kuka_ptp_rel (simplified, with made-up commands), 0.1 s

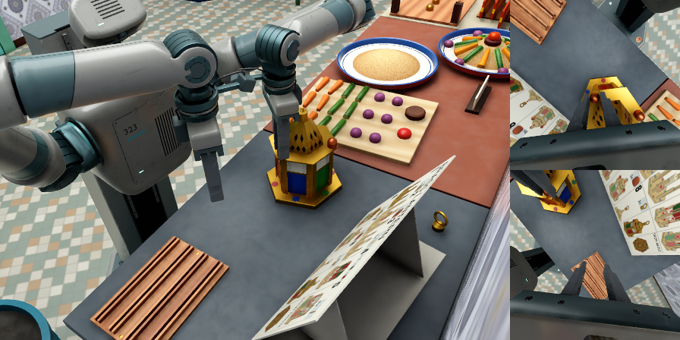R joints 145 26 -114 106 -42 83 12, 467 -96 240, 0 0 -100, 82 -58 0, 42. L joints 117 37 -85 123 -60 96 -38, 433 141 152, -1 -1 -100, -81 58 0, 27. Torso joints 487. Base. Camera 939 -449 794, -53 52 -67, 75 66 -8

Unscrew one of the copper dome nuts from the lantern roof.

L: PTP_REL {A1 1.20, A2 0.12, A3 -1.46, A4 0.09, A5 0.30, A6 -1.08, A7 8.75}
